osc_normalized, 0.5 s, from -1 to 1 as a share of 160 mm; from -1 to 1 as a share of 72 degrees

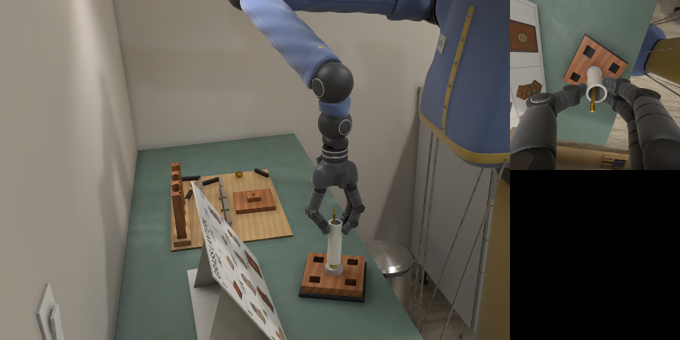R 473 152 165, 0 1 -100, -98 -20 -1, 23, tips 0 -24 176, 15 21 178, -15 22 178. Base. Camera 707 1293 850, -4 -91 -41, -100 7 -6

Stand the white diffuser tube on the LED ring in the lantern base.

[-0.001, 0.005, -0.030, 0.000, 0.000, 0.000, 0.89, 0.000, 0.000, 0.000, 0.000, 0.000, 0.000, 0.000, 0.000, 0.000, 0.000, 0.000, 0.000]
